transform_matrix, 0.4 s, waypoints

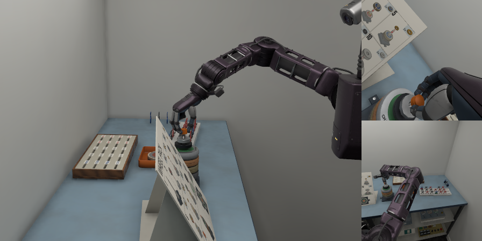R 576 -26 1092, 1 0 -100, 90 43 0, 14, tips 13 25 104, 20 51 105, 5 52 105, -8 36 47, -18 35 43. Base. Camera 385 1322 1492, 14 -95 -26, -99 -15 2
matrix: -0.435 0.901 0.006 0.576 0.901 0.435 -0.001 -0.026 -0.004 0.005 -1.000 1.092; gripper: 0.014; thumb: 0.013 0.025 0.104; index: 0.020 0.051 0.105; middle: 0.005 0.052 0.105; ring: -0.008 0.036 0.047; little: -0.018 0.035 0.043
base: 0.000 0.000 0.000

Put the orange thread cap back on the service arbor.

matrix: -0.435 0.900 0.006 0.576 0.900 0.435 -0.001 -0.026 -0.003 0.005 -1.000 1.088; gripper: 0.000; thumb: 0.012 0.036 0.101; index: 0.019 0.046 0.103; middle: 0.005 0.046 0.103; ring: -0.009 0.035 0.047; little: -0.018 0.034 0.043
